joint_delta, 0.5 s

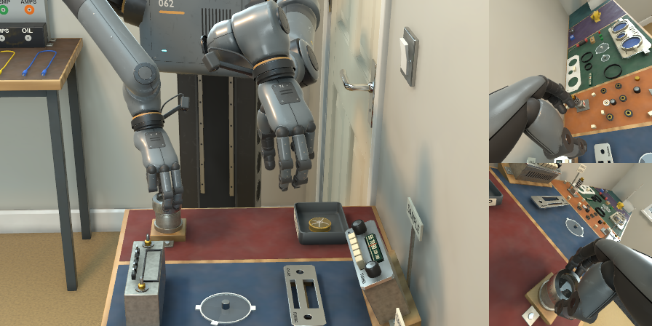R joints 119 36 -124 106 -117 26 -94, 498 27 885, 0 0 -100, 86 51 0, 50, tips 17 13 123, 27 80 125, 6 80 125, -14 43 56. L joints 71 21 -8 50 3 -91 42, 776 293 1097, 0 0 -100, -82 -57 0, 54, tips 16 -12 124, 27 -82 124, 6 -82 124, -13 -40 67. Torso joints 631. Camera 1886 454 1631, -89 -17 -42, -19 98 0

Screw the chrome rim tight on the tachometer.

R488495503494486503508485t503537490i499481497m500481495r500500500 L502500499496501502500499t500500500i500500500r500500499
